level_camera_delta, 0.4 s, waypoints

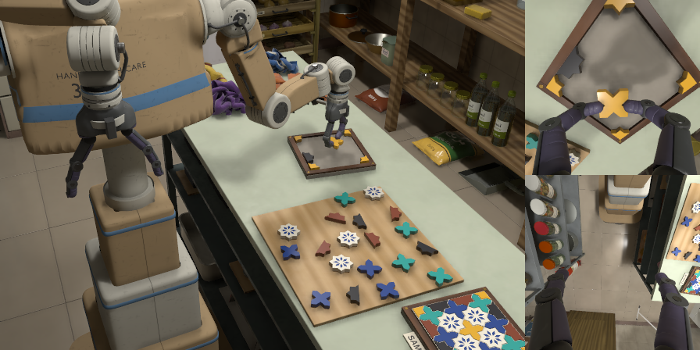R -247 604 843, 0 100 0, 91 0 41, 126, tips 0 -74 146, 0 74 147. L 215 987 1562, 0 100 -1, 52 1 85, 27, tips 0 23 130, 0 -20 131. Base. Camera 1843, 0 58 82, 100 0 0

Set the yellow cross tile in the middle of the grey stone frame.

R500500500 L494516521501501500485t500495497i500508496 B500500500
